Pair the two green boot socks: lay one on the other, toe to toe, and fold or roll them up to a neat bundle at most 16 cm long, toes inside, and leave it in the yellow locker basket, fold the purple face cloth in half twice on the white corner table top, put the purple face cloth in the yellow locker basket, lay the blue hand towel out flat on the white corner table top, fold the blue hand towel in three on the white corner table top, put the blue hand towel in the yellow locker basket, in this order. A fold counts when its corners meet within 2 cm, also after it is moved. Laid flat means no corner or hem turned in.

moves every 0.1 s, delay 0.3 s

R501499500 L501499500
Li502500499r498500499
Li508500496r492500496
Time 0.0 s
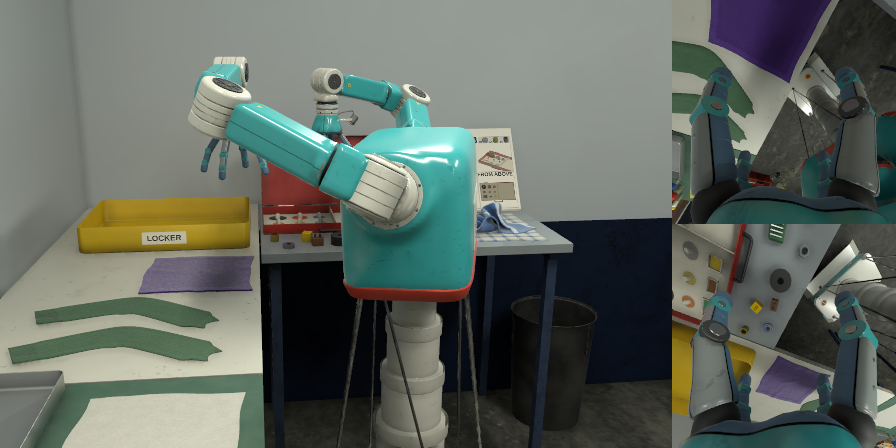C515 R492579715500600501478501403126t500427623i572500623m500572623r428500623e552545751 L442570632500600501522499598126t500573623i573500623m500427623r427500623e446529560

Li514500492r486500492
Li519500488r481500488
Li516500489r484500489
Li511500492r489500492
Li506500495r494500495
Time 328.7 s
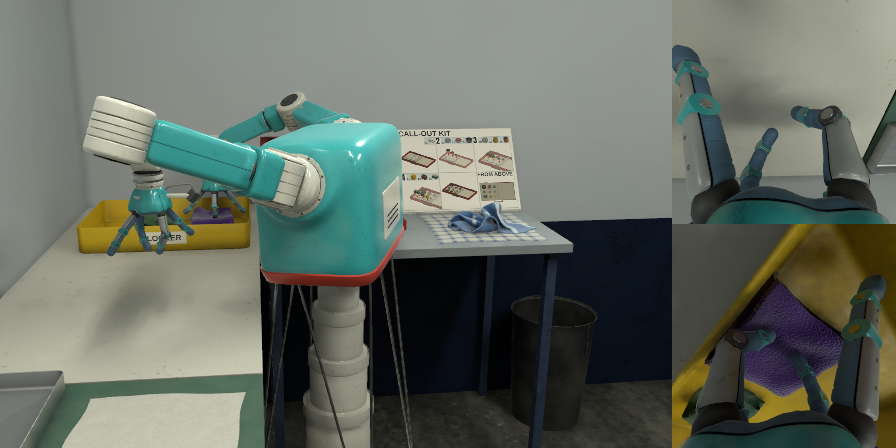C515 R403632777500600501511501401030t500478623i590500614m500522623r407500612e469551763 L405601585500600501576500435025t500519623i595500610m500481623r404500609e415533514

R501499500
R501501500
R501502501499500499500
R501502501
R501502500
hold
R501501500t500499500
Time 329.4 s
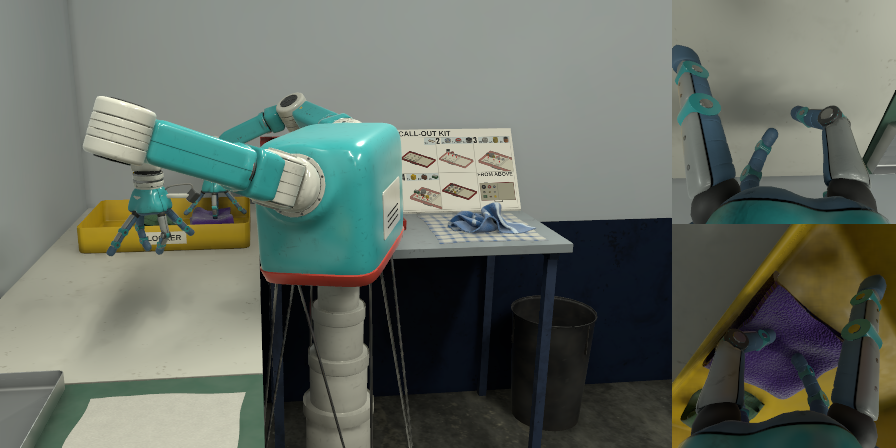C515 R403633778500600500511500401030t500479623i590500614m500522623r408500612e468552763 L405601585500600501576500435025t500519623i595500610m500481623r404500609e415533514

hold
hold
R501500499
R501501498
R501501497
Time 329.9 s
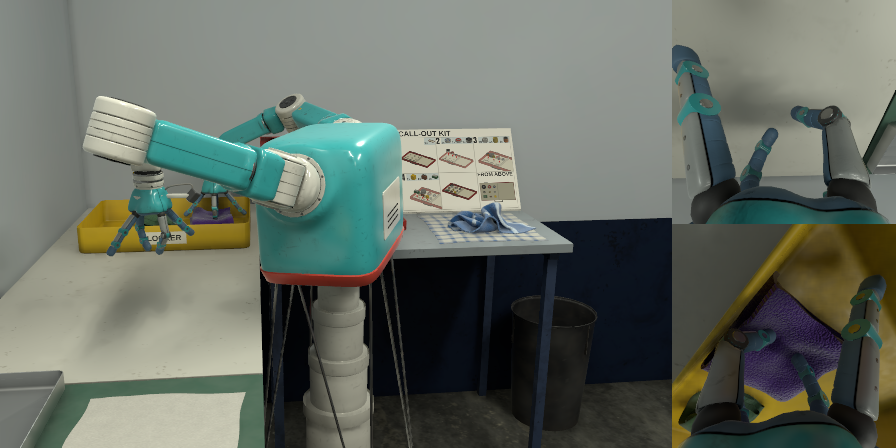C515 R403634778500600500511500401029t500479623i590500614m500522623r408500612e468553763 L405601585500600501576500435025t500519623i595500610m500481623r404500609e415533514

R501500496
R502500496m500501501
R502501497m500502501
hold
hold
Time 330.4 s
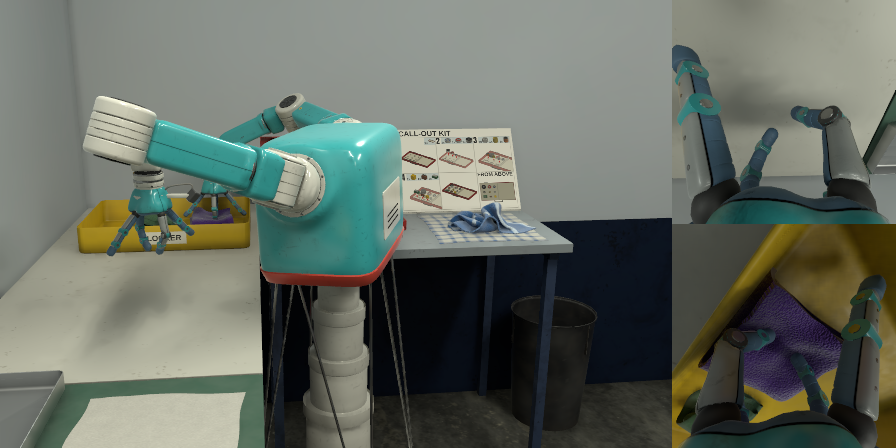C515 R403634776500600500511500401029t500478623i590500614m500521622r408500612e468552763 L405601585500600501576500435025t500519623i595500610m500481623r404500609e415533514

R501499499
R501496499500500500500m500503501
R501493499m500503502
R501489499t500503500i506500495m500499501
R501481499t500509496i505500496m500487494r497500497
R500472500t500518491i502500498m500473485r499500499
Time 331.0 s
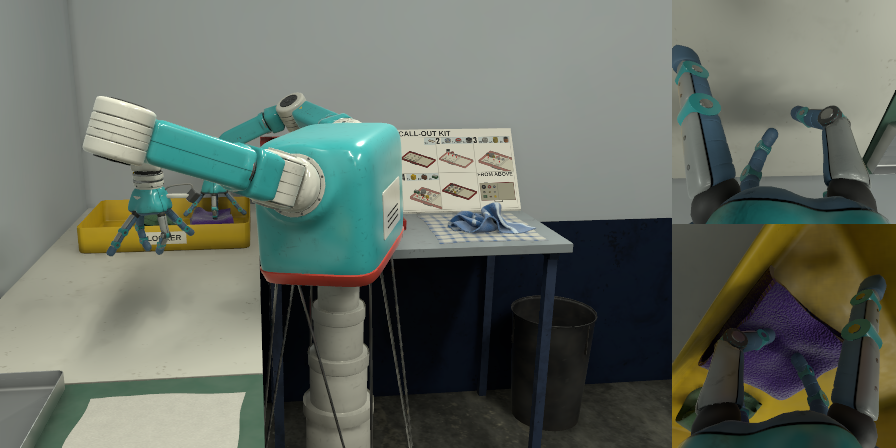C515 R403633776500600500511500401030t500478623i590500614m500521623r408500612e469552763 L405601585500600501576500435025t500519623i595500610m500481623r404500608e415533514

R501465500t500500501i503500497m500499500r494500495
R503464500500500501500m500508504
R503477499r494500495
R502491500r498500498
Rt500499500
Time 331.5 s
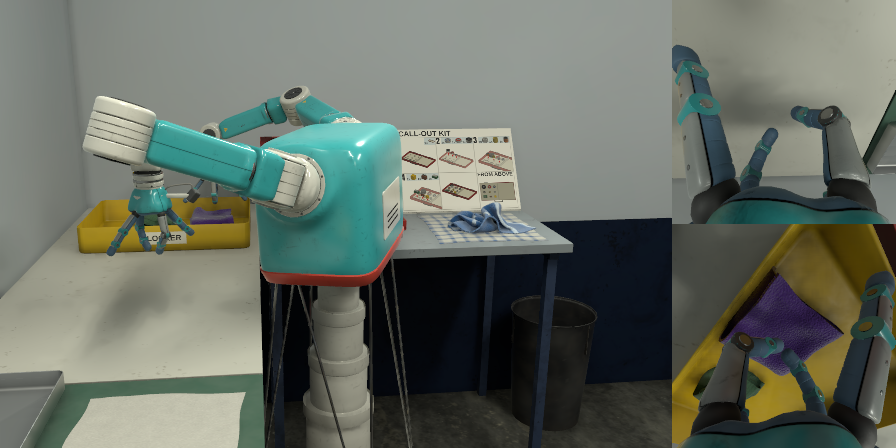C515 R403620776500600500511500401007t500488620i594500611m500508618r407500612e471547764 L405601585500600501576500435025t500519623i595500610m500481623r404500608e415533514

hold
R507493500500500503500
R515486501499500507500
R526488502498500512500
R536495502498500516500
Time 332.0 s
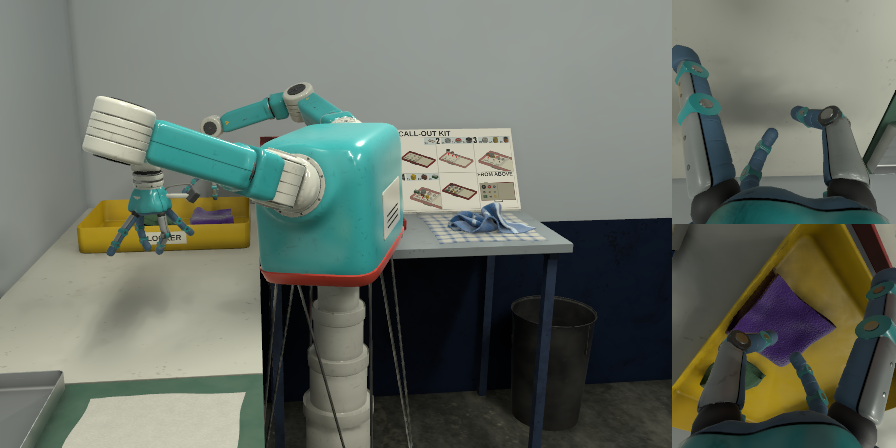C515 R404617776499600500511500401024t500481623i596500609m500519623r404500609e473544764 L405601585500600501576500435025t500519623i595500610m500481623r404500609e415533514

R540501501498500518500
R539502501498500518500
R531501500498500514500
R521501500499500510500
R511500500499500505500
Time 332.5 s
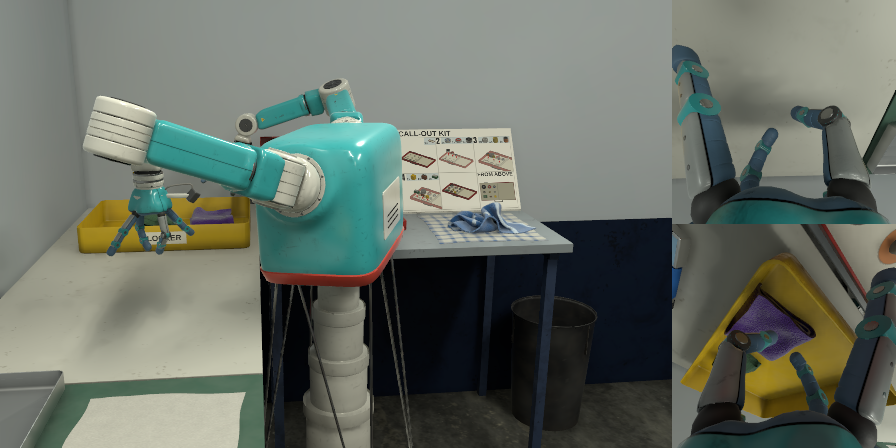C515 R422614777470595497511500401024t500481623i596500609m500519623r404500609e506541771 L405601585500600501576500435025t500519623i595500610m500481623r404500609e415533514

R504499500
R501499500500500500500
hold
R501499499
R502496497
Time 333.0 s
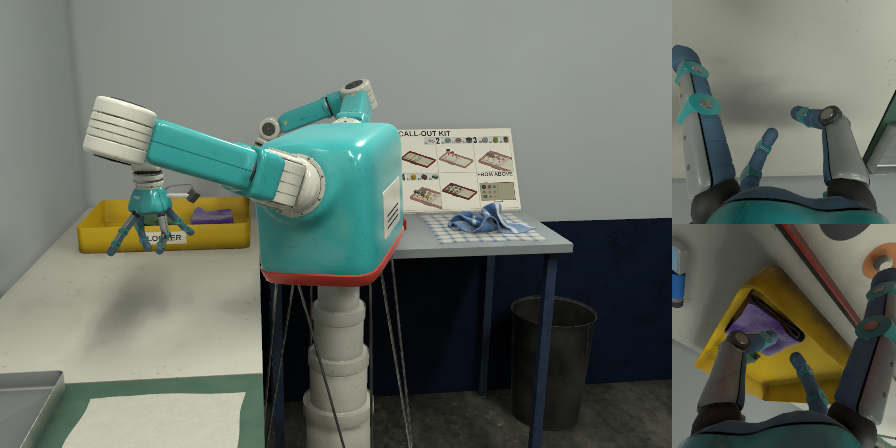C515 R427615777461592496511500401024t500481623i596500609m500519623r404500609e516542770 L405601585500600501576500435025t500519623i595500610m500481623r404500608e415533514

R503492494
R507488482502496498500
R512486466504490493500
R516485453506486489500
R518484446506484487500
R520482442505483486500
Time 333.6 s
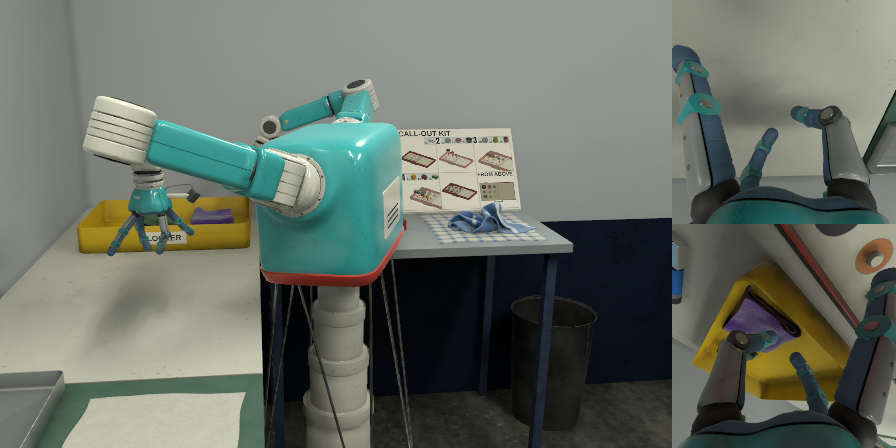C515 R429612773462593496514501401024t500481623i596500609m500519623r404500609e518541770 L405601585500600501576500435025t500519623i595500610m500481623r404500609e415533514

R521480442505483486500
R520479444504484487500
R519480447502486489500e475488498
R516484458501490491500e478488497
R511489471500493494500e483491497
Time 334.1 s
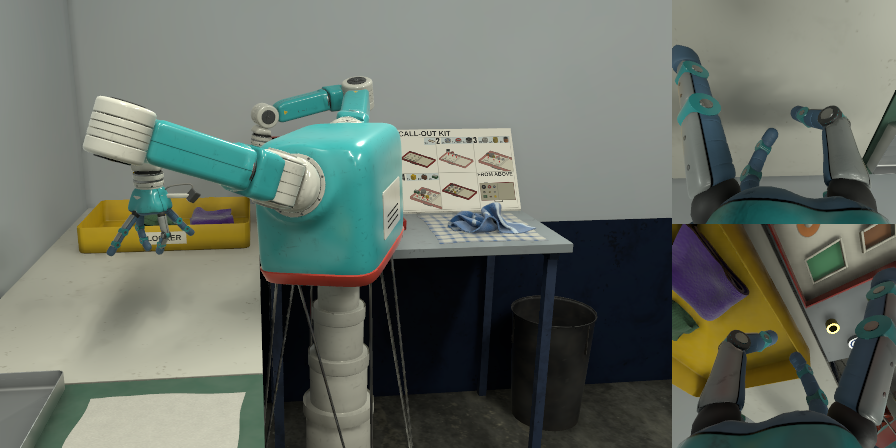C515 R439604745485599499542505409024t500481623i596500609m500519623r404500609e514539769 L405601585500600501576500435025t500519623i595500610m500481623r404500609e415533514

R506494484500496497500
hold
hold
hold
hold
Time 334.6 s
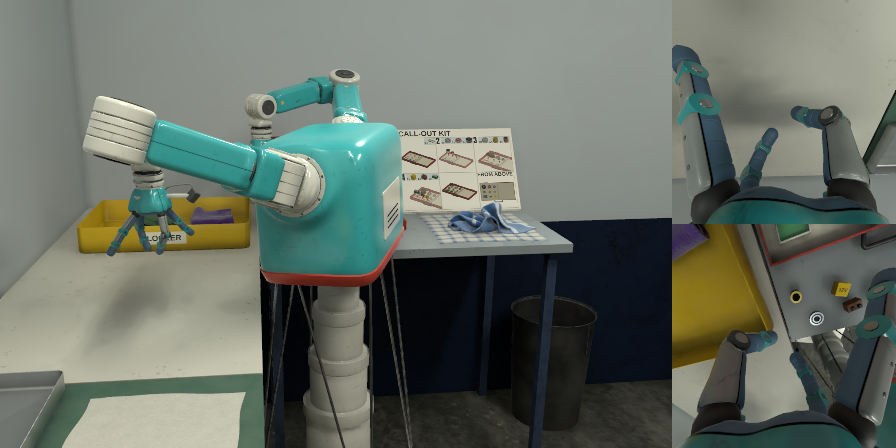C515 R446597725499600500557501418024t500481623i596500609m500519623r404500609e504534768 L405601585500600501576500435025t500519623i595500610m500481623r404500609e415533514

hold
R500499500
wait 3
B496500500
B488500500
R502498499500500500500 B477500500
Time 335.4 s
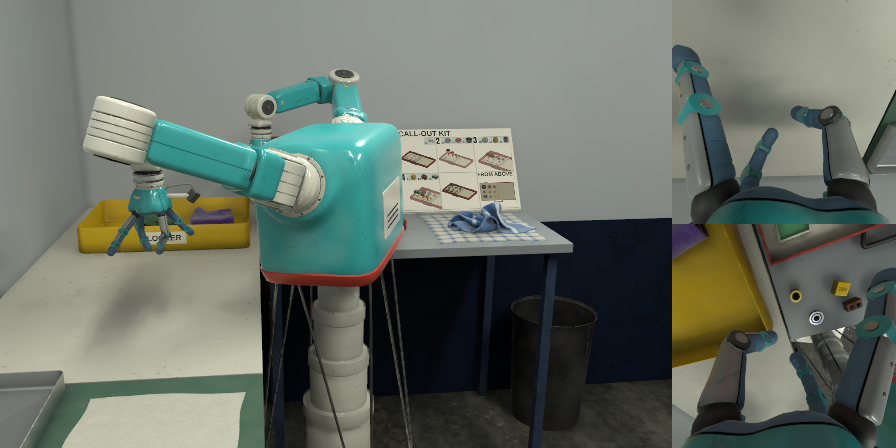C515 R446597725499600500557501418024t500481623i596500609m500519623r404500609e504534768 L405601585500600501576500435025t500519623i595500610m500481623r404500609e415533514

B465500499
B456500499
B449500499
B442500499
B436500498
